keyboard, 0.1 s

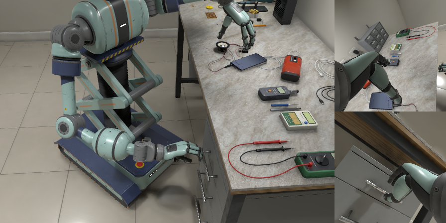R 122 913 774, 70 72 6, 71 -70 5, 34, tips 15 22 124, 21 72 125, 4 71 125, -12 72 122. L 253 517 993, 0 100 0, -77 0 64, 96, tips 15 12 123, 21 -106 124, 4 -106 125, -13 -107 122. Camera 975, 1 66 75, 100 -2 0

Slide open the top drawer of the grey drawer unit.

-
